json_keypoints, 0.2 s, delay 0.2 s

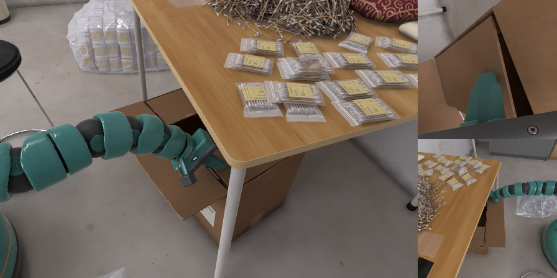R 518 -672 331, 50 -56 -66, -45 48 -75, 0. Camera 23 -804 900, 69 24 -69, 38 -92 6
{"arm": {"points": [457.4, -604.5, 410.1, 522.1, -676.6, 338.6, 513.1, -667.1, 323.6]}}

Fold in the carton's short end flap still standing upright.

{"arm": {"points": [459.5, -601.1, 397.8, 524.0, -673.0, 325.9, 514.9, -663.4, 310.9]}}
